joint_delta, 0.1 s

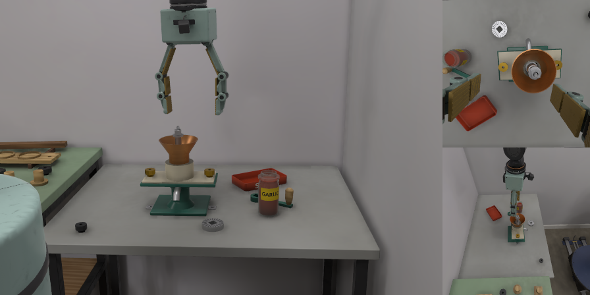R joints 61 43 97 -1 39 -5, 425 -719 271, 0 -2 -100, 82 57 -1, 123. Torso joints 150. Base. Camera -550 45 512, 72 -64 -27, -66 -75 -1

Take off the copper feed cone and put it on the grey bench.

R484498518511493566500 B500500500
